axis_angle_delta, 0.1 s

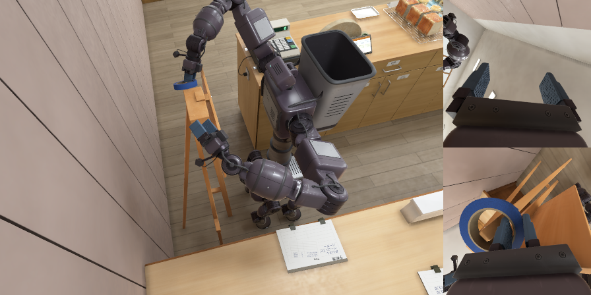R 506 -149 1462, 36 30 -88, -51 -73 -46, 23. L 506 289 1638, 41 -82 41, 39 56 73, 94. Camera 528 901 2378, -8 -56 -82, -97 23 -6

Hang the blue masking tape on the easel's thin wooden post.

right position: 0.1 0.0 0.0; rotation: 0.76 -0.65 0.03 0.1; gripper: 3.4
left position: 0.0 0.0 0.0; rotation: 0.78 0.16 -0.61 0.1
